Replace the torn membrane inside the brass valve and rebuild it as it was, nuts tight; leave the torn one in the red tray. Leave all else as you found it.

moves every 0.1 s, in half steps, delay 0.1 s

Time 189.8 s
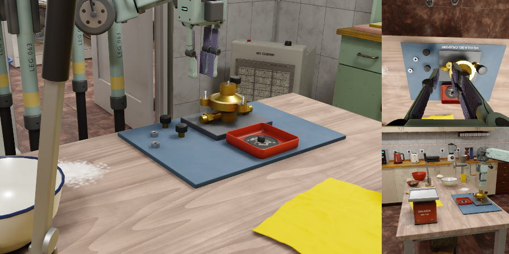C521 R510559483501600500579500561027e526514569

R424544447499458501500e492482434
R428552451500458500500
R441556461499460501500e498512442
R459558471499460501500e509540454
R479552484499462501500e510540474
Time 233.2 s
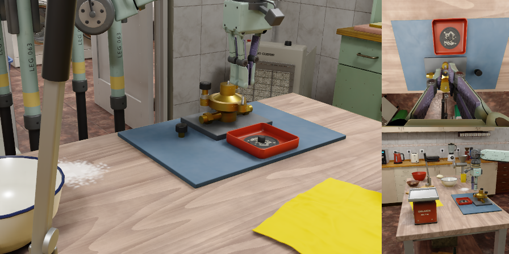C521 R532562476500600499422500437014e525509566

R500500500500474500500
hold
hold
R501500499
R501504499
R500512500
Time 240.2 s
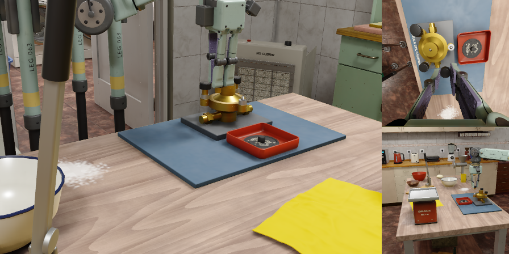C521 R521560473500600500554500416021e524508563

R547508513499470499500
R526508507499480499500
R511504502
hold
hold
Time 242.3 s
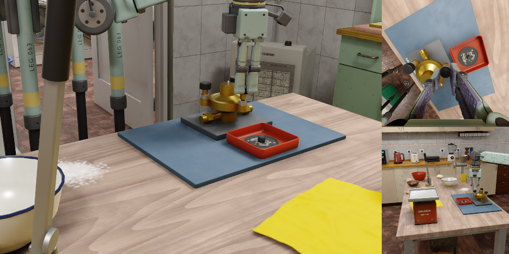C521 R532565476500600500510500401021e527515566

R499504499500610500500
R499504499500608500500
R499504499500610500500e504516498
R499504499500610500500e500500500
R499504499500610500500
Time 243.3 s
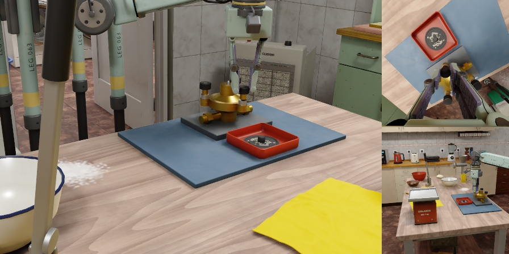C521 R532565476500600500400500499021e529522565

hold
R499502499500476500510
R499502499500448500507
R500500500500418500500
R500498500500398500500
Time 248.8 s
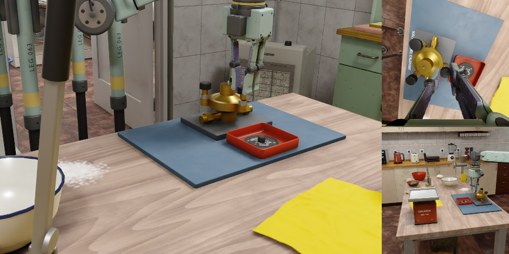C521 R532565476500600500571500430021e525510566

R500500500500614500500e513536498
R500500500500612500500
R500500500500616500500
R500500500500616500500
R500500500500614500500
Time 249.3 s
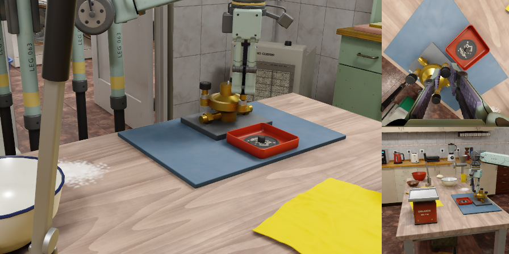C521 R532565476500600500477500403021e528518565

R500500500500616500500e503510497
R500500500500616500500e499496499
R500500500500610500500
R500500500500594500500
R499500499500570500500e500498500
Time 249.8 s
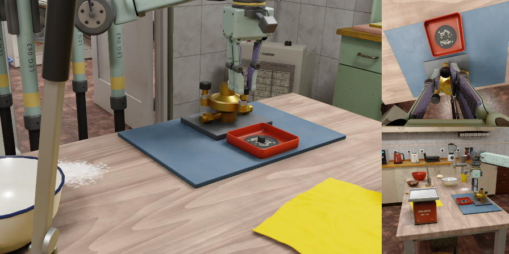C521 R532565476500600500405500468021e528521565

R499500499500542500500
hold
hold
hold
R500500500500476500510
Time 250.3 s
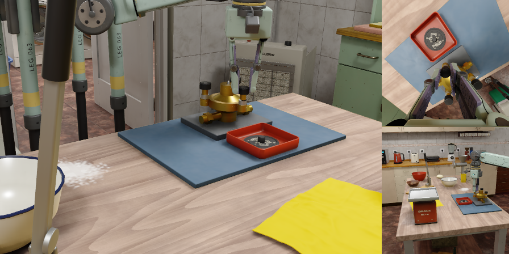C521 R532565476500600500400500501021e528521565

R500500500500446500507
R500500500500416500500
R500500500500398500500
R500500500500388500500
R499500501501384501500
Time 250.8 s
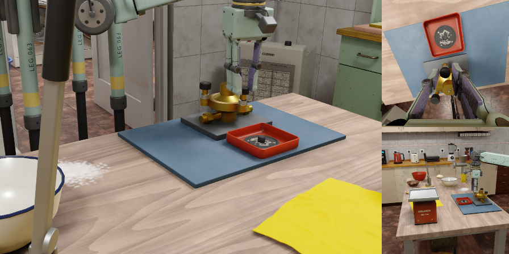C521 R532565476500600500413500451028e527517565

R500500500500386500500
R501500501500384500500
R500500500500386500500e497494503
R500500500500386500500e500502500
R500500500500386500500e500500500
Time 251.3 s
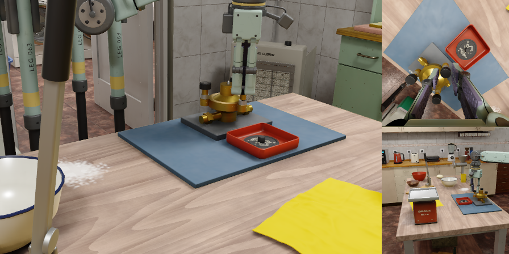C521 R532565476500600500487500401028e525511566

R500498500500386500500e501502499
R500500500500386500500
R500502500500388500500
R500500500500406500500e492478500
R500498500500432500489
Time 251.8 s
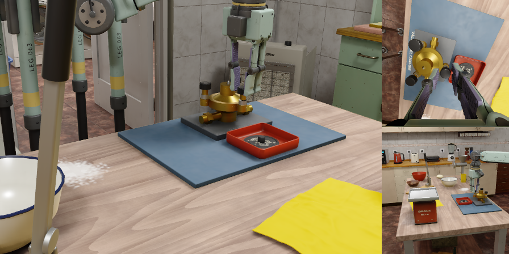C521 R532565476500600500583500444028e524509566

R499500499500484500500
R500500500500536500500
R500500500500580500500
R500500500500604500500
R500500500500612500500
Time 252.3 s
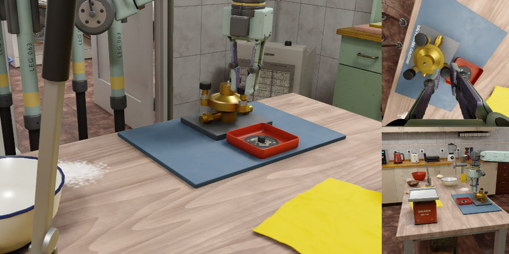C521 R532565476500600500583500445021e525509566

R500500500500616500500
R500500500500616500500e511536497
R500500500500616500500
R500500500500614500500
R500500500500616500500
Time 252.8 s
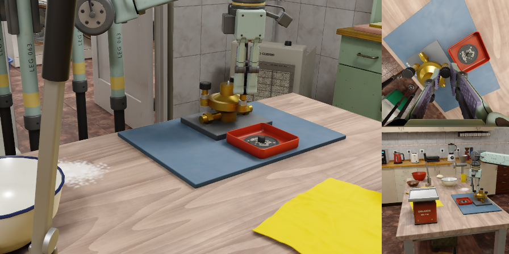C521 R532565476500600500498500400021e527517566

R500500500501614501500
R500500500501614501500e501502499
R500500500500614500500
R500500500500612500500
R500500500500594500500
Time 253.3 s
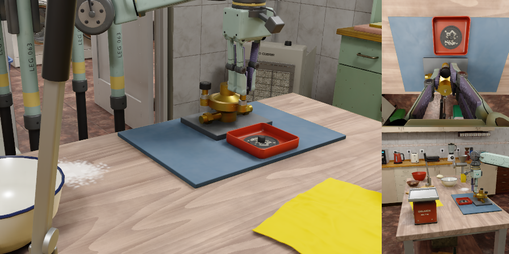C521 R532565476500600500414500449021e528520565

R500500500500568500510e499496501
R500500500500516500507
R499500501500464500500
R500500500500422500500
R500500500500398500500
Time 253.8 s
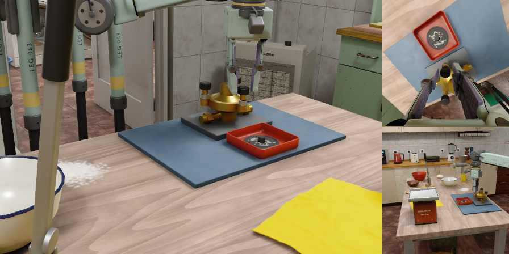C521 R532565476500600500401500484031e528520565

R500500500500388500500
R500500500500384500500
R500500500500384500500
R500500500500384500500
R500500500500386500500e495484503
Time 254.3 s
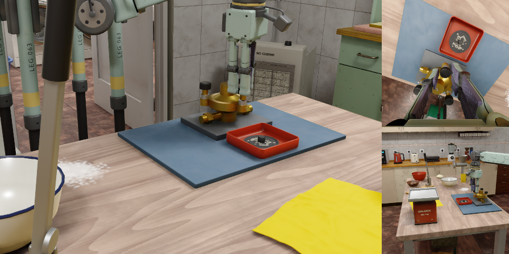C521 R532565476500600501457501409028e526513566

R500498500500386500500e499496501
R500500500500386500500
R500500500500384500500e500502503
R500500500500386500500e501504501
R500502500500390500500
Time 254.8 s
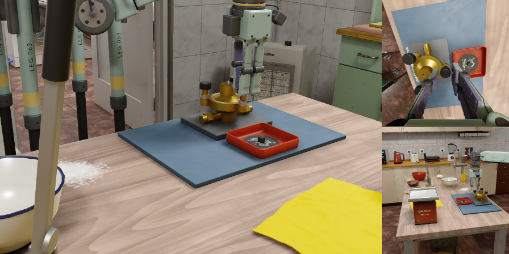C521 R532565476500600500555500417028e525510566

R500500500500408500500
R500498500500432500489
R500500500500484500500
R500500500500536500500
R500500500500578500500
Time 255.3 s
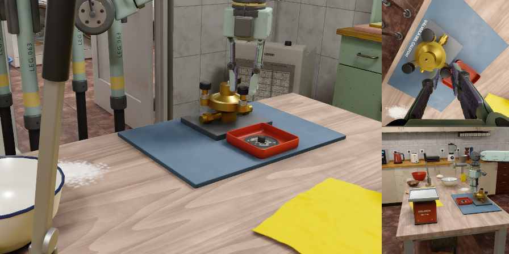C521 R532565476500600500595500468024e524507566

R500500500500602500500e513534501
R500500500500612500500
R500500500500614500500
R499500499500616500500
R499500499499614501500
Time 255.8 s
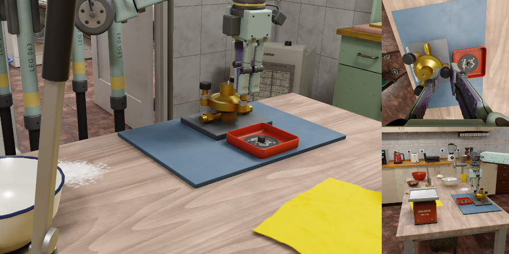C521 R532565476500600500538500407021e526514566

R500500500499614501500
R500500500500614500500
R500500500500616500500
R497500500500614500500e501504501
R497500500500618500500
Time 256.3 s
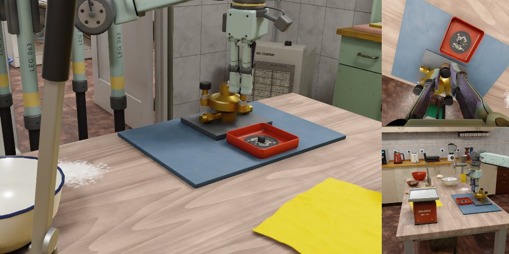C521 R532565476500600500442500419021e528520565

R499500501500612500500
R499500501501594501500
R499500501501572501500e499496499
R499500501500540500500
R499500501500516500500
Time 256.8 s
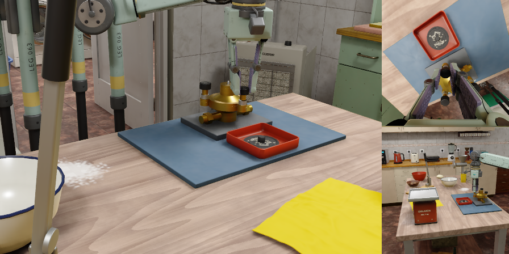C521 R532565476500600500400500494021e529522565

hold
hold
R499500501501474501510
R499500501501446501507
R499500501500416500500
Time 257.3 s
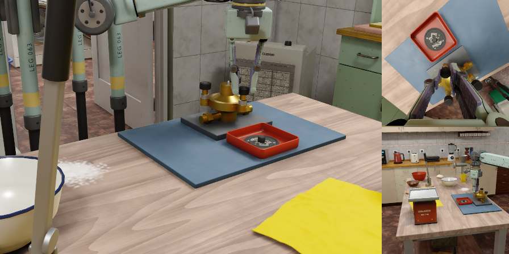C521 R532565476500600500400500500021e528521565

R500500500500396500500
R500500500500386500500
R500500500500386500500
R500500500500386500500
R501500501500384500500
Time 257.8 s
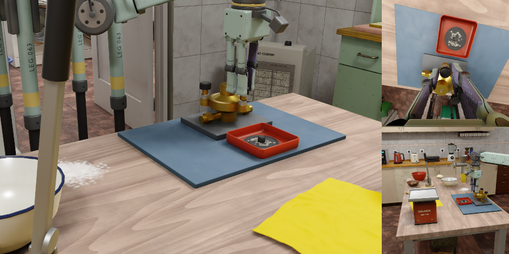C521 R531565476500600500440500420028e527515566

R501500499500382500500e494484500
R500498500500384500500e500498500
R499500499500388500500
R500500500500386500500e500502500
R500500500500386500500e500502500
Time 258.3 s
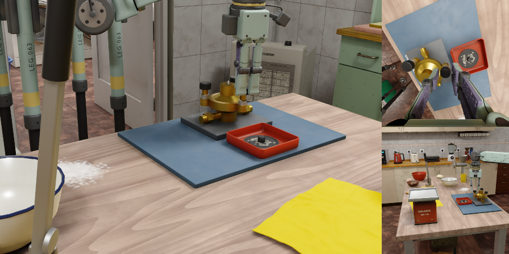C521 R532565476500600500537500407028e525510566

R500500500500388500500
R500498500500404500500
R500500500500432500489
R500502500500484500500
R500500500500538500500e507518501
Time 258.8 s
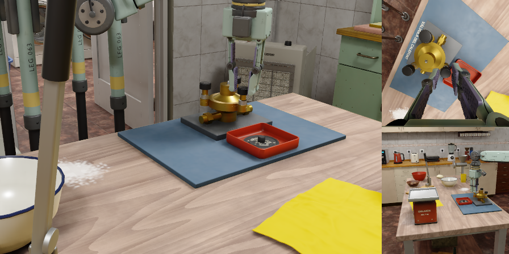C521 R532565476500600500595500468028e524507566

R500500500500578500500
R500500500500602500500
R500500500500612500500
R500500500500616500500
R500500500500616500500
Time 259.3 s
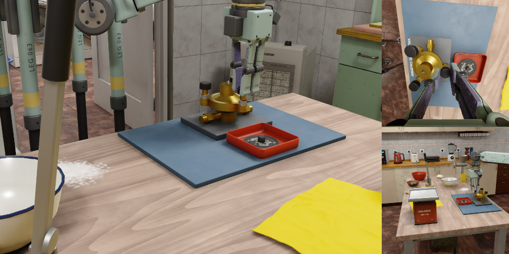C521 R532565476500600500556500417021e526513566

R500500500500614500500
R500500500500616500500
R500500500500614500500e510534495
R500500500500614500500
R500500500500616500500e500498497
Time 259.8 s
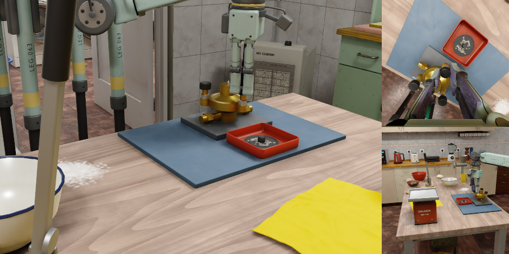C521 R532565476500600500458500409021e528520565

R500500500500614500500
R500500500500610500500
R500500500501594501500e501506499
R499500499500570500510e496482499
R499500499500516500507
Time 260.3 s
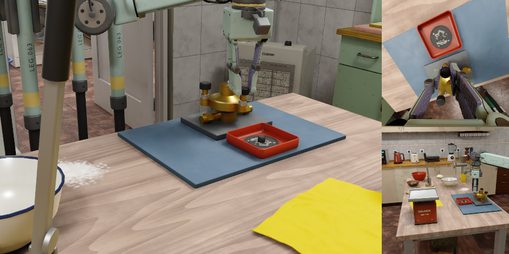C521 R532565476500600500403500476021e529522565

R500500500500464500500
R500500500500420500500
R501500501500396500500
R500498500500390500500
R500498500500386500500
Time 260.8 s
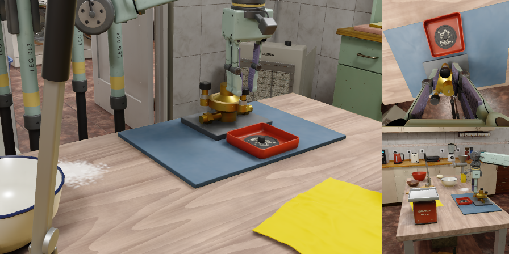C521 R532565476500600500413500450028e527516566

R500500500500386500500
R500500500500386500500e496488502
R500500500500384500500e499496501
R500500500499384501500e501506501
R500500500500386500500e501504501
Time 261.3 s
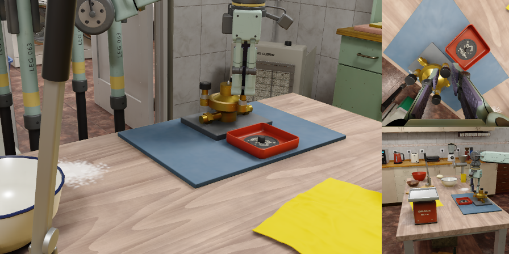C521 R532565476500600500498500400028e525511566

R500500500500386500500
R499500499500386500500e494484500
R500500500500388500500e500500500
R501500501500406500500
R500500500500434500485
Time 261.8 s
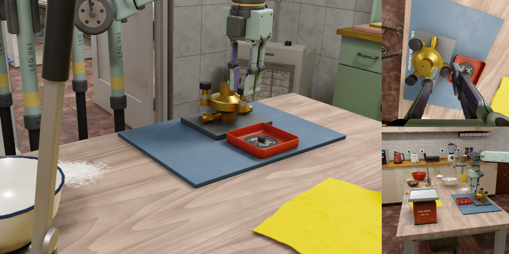C521 R532565476500600500583500445028e525510566

R500498500500484500500
R500500500500536500500
R500502500500578500500e511530499
R500502500500604500500
R500502500500616500500
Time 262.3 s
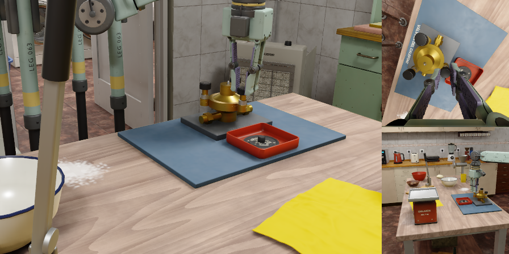C521 R532565476500600500584500446021e525511566

R500502500500614500500
R500502500500612500500
R500502500500614500500
R500502500500616500500
R500502500500616500500
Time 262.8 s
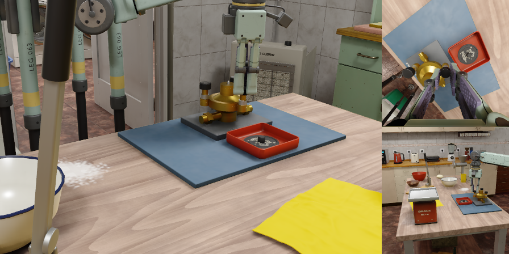C521 R532565476500600500498500400021e528518565

R500502500500614500500e501506499
R500502500500616500500
R500502500500614500500
R500502500500612500500e500500500
R499502499500594500500e496482502
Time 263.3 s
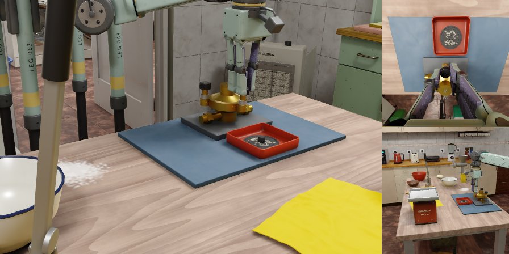C521 R532565476500600500414500450021e529522565

R500502500500570500500
R500502500500540500500
R500502500500516500500
hold
hold
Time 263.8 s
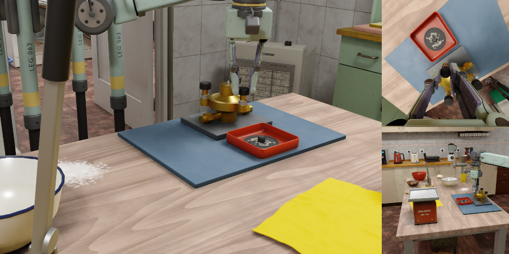C521 R532565476500600500400500501021e528520565

R500502500500474500510
R500502500500446500507
R500500500500414500500
R500498500500396500500
R500500500500384500500
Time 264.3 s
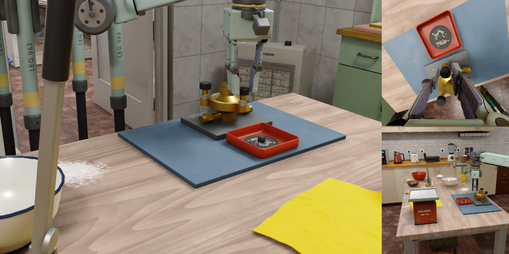C521 R532566476500600500405500468028e528518565

R500500500500382500500
R500500500500382500500
R500498500500382500500e490476502
R500500500500382500500e499498501
R500500500500384500500
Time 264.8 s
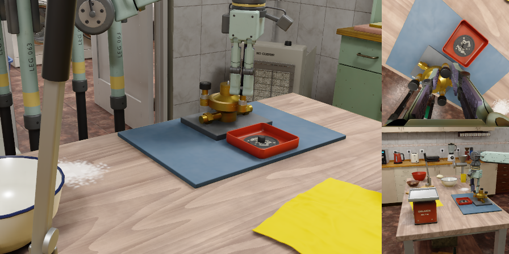C521 R532565476500600500479500402028e525511566

R500500500500380500500e500500500
R500500500500386500500e501504501
R500500500500404500500
R499500499500432500485
R499500499500484500500
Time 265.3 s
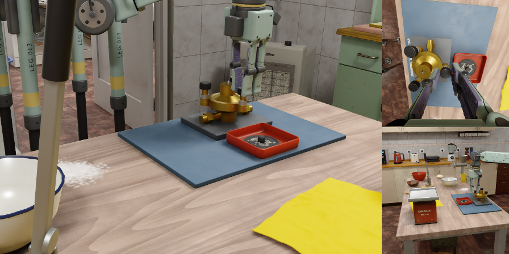C521 R532566476500600500570500429028e525510566

R500500500500536500500
R501500501500578500500
R501500501500602500500
R500500500500612500500e513536498
R500500500500614500500
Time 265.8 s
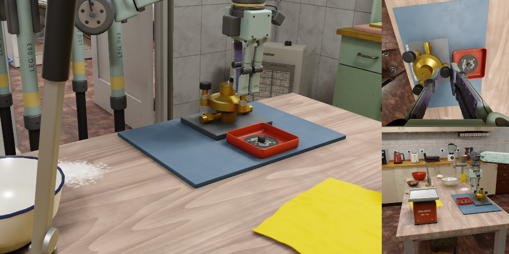C521 R532565476500600500551500414021e526512566

R500500500500614500500
R500500500500610500500
R500500500500594500500
R500500500500574500500
R500500500500544500500
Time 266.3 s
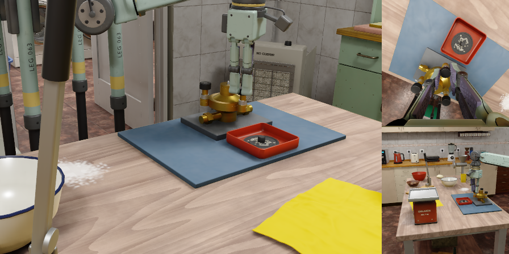C521 R532565476500600500457500410021e528519565

hold
hold
hold
R500500500500528500500
R500500500500556500500
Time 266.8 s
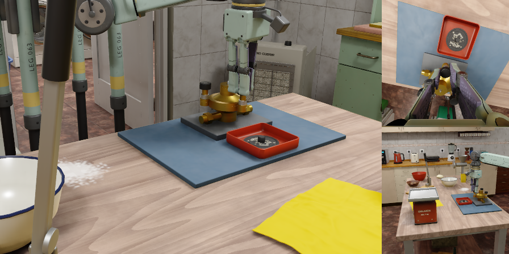C521 R532565476500600500436500423021e528520565

R500500500500586500500e499494501
R500502500500604500500
R500502500500600500500
R500502500501576501500
R499502499500544500500
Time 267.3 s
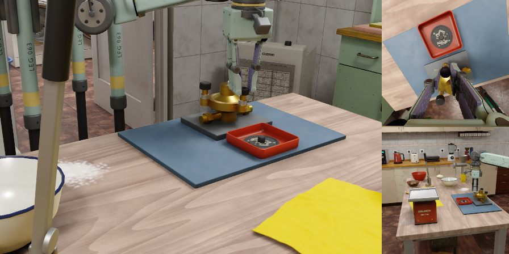C521 R532565476500600500402500481021e529521565

R499502501500520500500
hold
hold
R500502500501502501510
R499502499501502501506
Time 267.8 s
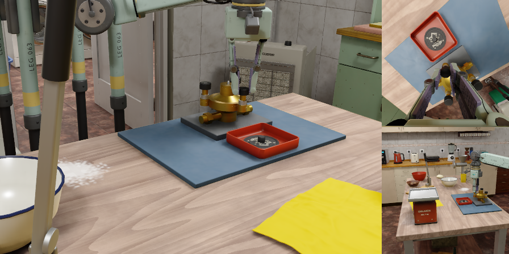C521 R532565476500600500400500500021e529522565

hold
hold
R501498501
R501490501
R500478503500500500540
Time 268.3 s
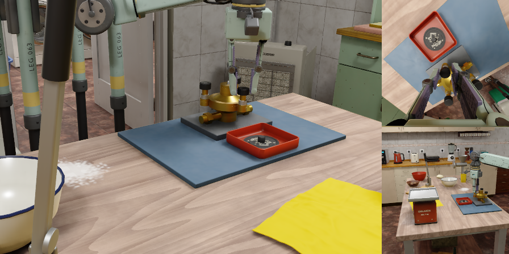C521 R532565476500600501400500501027e529523564

R496466507499500499540e491466510
R494460516499500499540e484448521
R490456532500500500540e485456532
R487452545501500501540e487470539
R483450555500500500540e486474549
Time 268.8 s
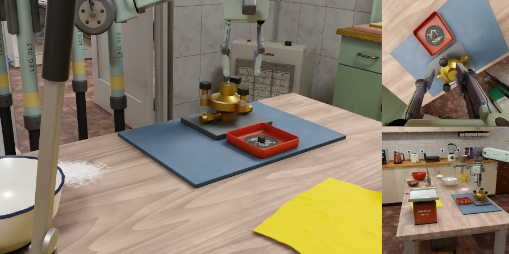C521 R530556481500600500400500501051e526514568

R481450561500500500540
R480454558501500501540
R483458552501500501540
R488464537501500501538
R493472526
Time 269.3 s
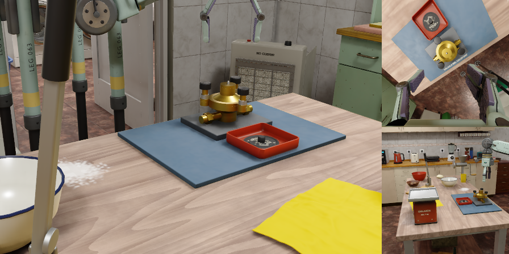C521 R525544495501600500400501501095e522509581

R496486513
R499496504
hold
hold
hold
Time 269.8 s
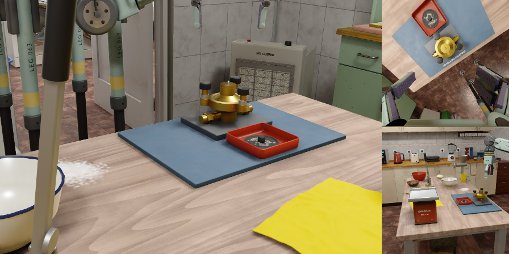C521 R525541497500600500400500501120e521507583

hold
hold
hold
hold
hold
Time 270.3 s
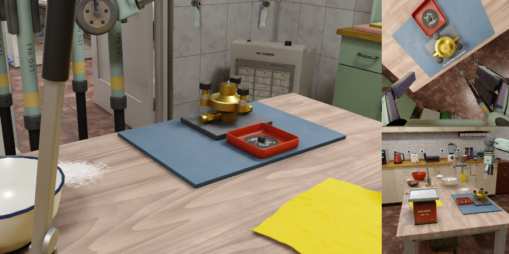C521 R525541497500600500400500501120e521507583

hold
hold
hold
hold
hold
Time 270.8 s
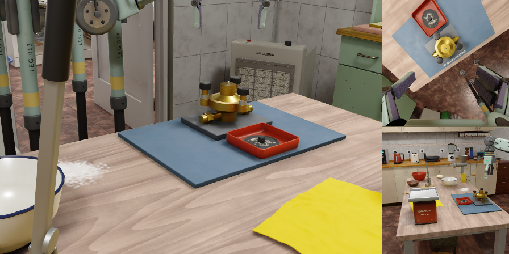C521 R525541497500600500400500501120e521507583

done
